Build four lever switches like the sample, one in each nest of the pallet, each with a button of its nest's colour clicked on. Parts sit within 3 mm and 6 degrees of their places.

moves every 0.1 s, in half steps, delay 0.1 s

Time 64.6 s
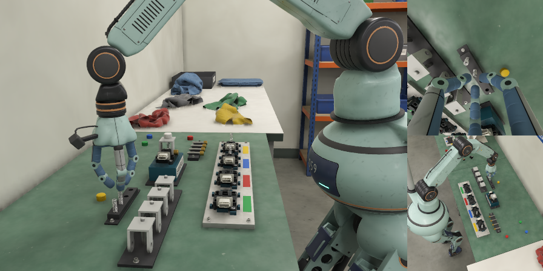C516 R452576426500600500458500591018t500483646i515509647m486508646e517457442

hold
hold
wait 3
R500510498
R501518496
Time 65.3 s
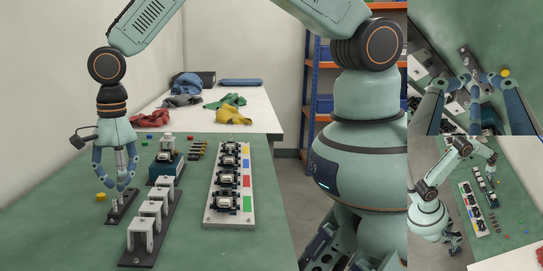C516 R452576426500600500458500591018t500483646i515509647m486508646e517457442

R500522498
R500520500t500504500i496497500m503498500
R500518500
R500514500t500504500i495497500m504498500
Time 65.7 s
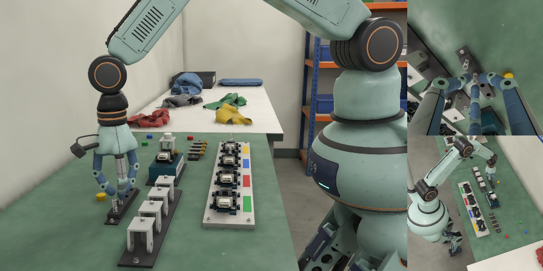C516 R453581426500600500458500591015t500485646i514508647m487508646e515460442

Rt500504500i495497499m504498500
Rt500504500i495498499m504498500
Rt500504500i495498500m504498500
Rt500502499i496498498m503498498
